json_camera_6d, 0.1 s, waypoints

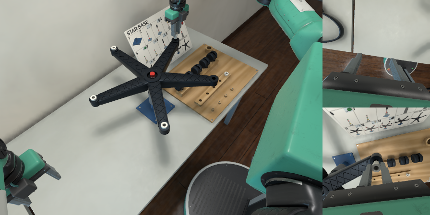R 70 -364 936, 1 57 82, 70 -59 40, 22. L -303 202 488, 4 57 82, 69 -61 39, 72. Base. Camera 843, -3 -57 -82
{"right": {"position": [0.070, -0.364, 0.936], "rotation": [-0.711, -0.573, 0.408, 0.703, -0.589, 0.398], "gripper": 0.022}, "left": {"position": [-0.303, 0.202, 0.488], "rotation": [-0.726, -0.549, 0.414, 0.686, -0.611, 0.394], "gripper": 0.072}, "base": [0.000, 0.000, 0.000]}

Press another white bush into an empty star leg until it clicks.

{"right": {"position": [0.070, -0.356, 0.950], "rotation": [-0.711, -0.573, 0.408, 0.703, -0.594, 0.391], "gripper": 0.001}, "left": {"position": [-0.304, 0.202, 0.488], "rotation": [-0.726, -0.549, 0.414, 0.686, -0.612, 0.393], "gripper": 0.072}, "base": [0.000, 0.000, 0.000]}
